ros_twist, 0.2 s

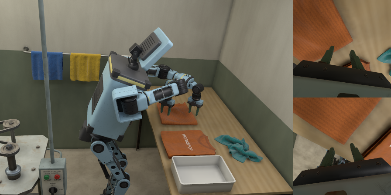R 378 125 907, -1 -1 -100, 72 -69 0, 50. L 603 121 909, 1 -1 -100, 72 -69 2, 50. Base. Camera -169 -1589 1981, 19 86 -47, 98 -16 11

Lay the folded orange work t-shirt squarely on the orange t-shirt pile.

right_twist: {linear: {x: 0.017, y: 0.001, z: -0.020}, angular: {x: 0.01, y: 0.00, z: -0.69}}
right_gripper: {position: 0.050}
left_twist: {linear: {x: 0.023, y: -0.002, z: -0.024}, angular: {x: 0.00, y: 0.01, z: -0.68}}
left_gripper: {position: 0.050}
cmd_vel: {linear: {x: 0.000, y: 0.000}, angular: {z: 0.00}}
